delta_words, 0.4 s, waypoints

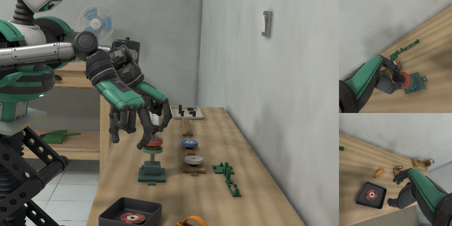R -77 284 998, 0 100 0, 88 0 -48, 53, tips 14 13 125, 24 80 126, 6 81 126, -10 40 66, -22 38 59. L -31 337 1333, 0 100 -1, -98 0 -18, 26, tips 15 -24 124, 24 -65 126, 6 -66 126, -10 -43 56, -22 -42 51. Base. Camera 1282, 1 22 98, 100 -4 0

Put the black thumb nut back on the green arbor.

R right 0 open 1t500500500i500500500m500500500r500501498l500500500 L down 5 tipaway 0 close 14t501482495i499509497m500509497r500501500l501501501 B499500500
